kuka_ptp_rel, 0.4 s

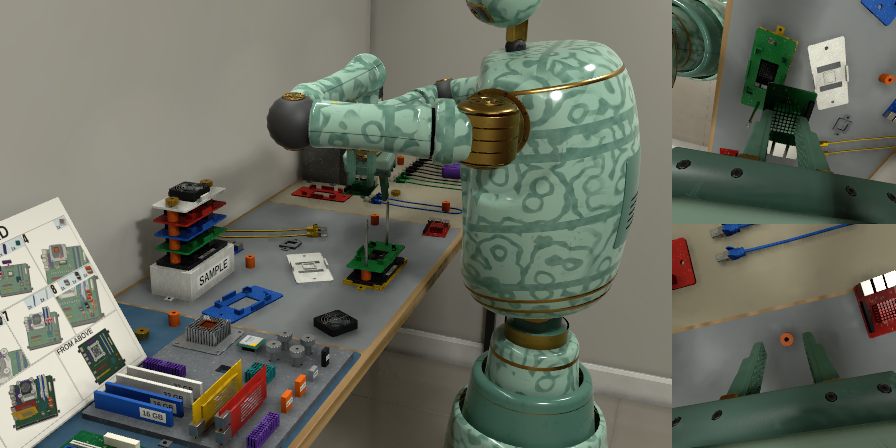R joints 79 40 -84 113 122 -143 36, 436 -235 79, -1 -37 -93, -100 0 1, 43. L joints 100 19 -84 117 132 -117 53, 372 25 194, 0 0 -100, 99 10 0, 27. Torso joints 291. Base. Camera -210 1570 698, 36 -87 -34, -92 -38 1

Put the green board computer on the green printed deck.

R: PTP_REL {A1 -2.44, A2 -0.68, A3 -1.13, A4 -1.93, A5 -5.86, A6 3.96, A7 -3.48}
L: PTP_REL {A1 -10.00, A2 6.87, A3 -0.08, A4 0.82, A5 -10.09, A6 0.09, A7 -11.44}
L: GRIP(21.2)
